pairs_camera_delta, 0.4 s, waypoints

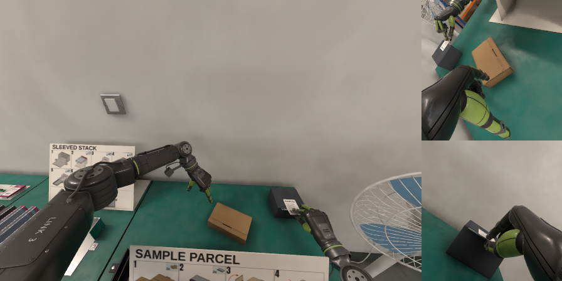R 343 290 572, -8 13 99, -6 -99 12, 0, tips 15 38 125, 16 54 126, 7 44 74, -10 40 66, -22 39 59. L -50 243 633, -9 84 54, -88 -32 34, 71, tips 15 12 123, 15 -106 123, 6 -43 74, -10 -40 66, -21 -39 60. Base. Camera 621, 0 -86 -50

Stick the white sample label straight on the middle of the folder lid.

R: position x=+0 y=+1 z=+1 rotation rx=-0.1 ry=+0.0 rz=+0.0 thumb thumb_x=+2 thumb_y=+14 thumb_z=-6 index index_x=+3 index_y=-19 index_z=-7 middle middle_x=+0 middle_y=+0 middle_z=-3 ring ring_x=+0 ring_y=+0 ring_z=-3 little little_x=+1 little_y=+1 little_z=-2 | L: position x=+0 y=+0 z=+0 rotation rx=+0.0 ry=+0.0 rz=+0.0 grip=+1 thumb thumb_x=+0 thumb_y=+0 thumb_z=+0 index index_x=+0 index_y=+0 index_z=+0 middle middle_x=+0 middle_y=-1 middle_z=+0 ring ring_x=+0 ring_y=+0 ring_z=+0 little little_x=+0 little_y=+0 little_z=+0 | base forward=+0 left=+0 turn_left=+0.0
